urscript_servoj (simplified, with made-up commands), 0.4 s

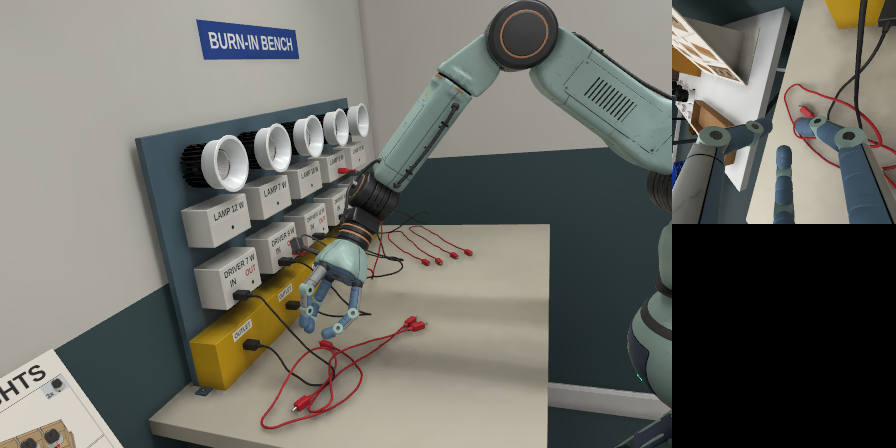R joints -13 30 99 -106 -37 -118, 541 285 927, 25 68 -69, -24 -65 -72, 29, tips 0 -23 147, 19 11 147, -20 11 146. Torso joints 229. Base. Camera 180 926 1298, 41 -87 -27, -91 -39 -13
servoj([-0.2269, 0.5287, 1.7284, -1.8565, -0.6459, -2.0579])
rq_move(203)
set_thumb([0.000, -0.023, 0.147])
set_index([0.019, 0.011, 0.147])
set_middle([-0.020, 0.011, 0.146])
set_torso([0.229])
set_base([0.000, 0.000, 0.0000])

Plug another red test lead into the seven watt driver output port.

servoj([-0.2503, 0.5616, 1.6850, -1.8644, -0.6345, -2.0333])
rq_move(204)
set_index([0.020, 0.011, 0.147])
set_middle([-0.019, 0.011, 0.146])
